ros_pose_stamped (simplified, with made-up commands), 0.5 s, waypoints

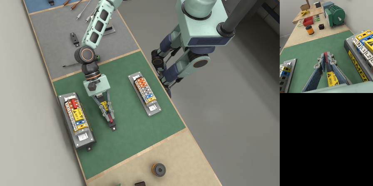R 476 460 64, -28 74 -61, 93 36 0, 9. Base. Camera 422 662 803, -12 -38 -92, -99 9 9
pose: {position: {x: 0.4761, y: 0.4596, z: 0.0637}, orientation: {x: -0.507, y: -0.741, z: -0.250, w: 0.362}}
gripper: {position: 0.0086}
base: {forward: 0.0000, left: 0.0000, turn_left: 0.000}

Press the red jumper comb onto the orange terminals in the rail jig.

pose: {position: {x: 0.4174, y: 0.3970, z: 0.1110}, orientation: {x: -0.507, y: -0.741, z: -0.250, w: 0.363}}
gripper: {position: 0.0000}
base: {forward: 0.0000, left: -0.0001, turn_left: 0.000}
